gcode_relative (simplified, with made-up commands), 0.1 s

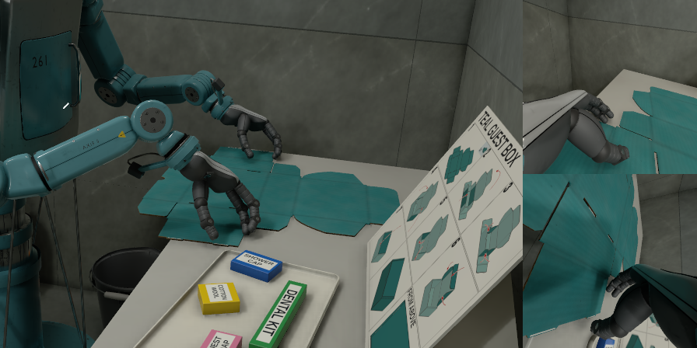R 566 -199 21, 45 -48 -75, 64 76 -11, 57, tips 15 11 124, 21 83 126, 4 83 125. L 548 232 23, 45 -60 -66, -76 -64 6, 57, tips 15 -11 125, 21 -82 125, 4 -83 125. Camera 746 -1101 456, -14 93 -34, 98 17 7

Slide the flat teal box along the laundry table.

T1 G91 G1 X1.9 Y5.0 Z5.0 A0.3 B-0.2 C1.0 S57.3
T2 G91 G1 X4.6 Y1.3 Z3.7 A-0.6 B0.5 C-0.3 S57.3
T2 M100 (index) -0.3 -0.9 0.1
